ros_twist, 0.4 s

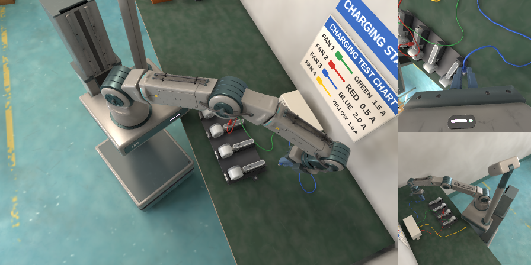R 602 315 127, -36 -6 -93, 87 34 -36, 11. Base. Camera 592 -162 991, -30 32 -90, 65 76 6

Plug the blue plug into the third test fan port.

twist: {linear: {x: -0.089, y: 0.084, z: 0.009}, angular: {x: 0.54, y: 0.22, z: 0.41}}
gripper: {position: 0.000}
cmd_vel: {linear: {x: 0.000, y: 0.000}, angular: {z: 0.000}}
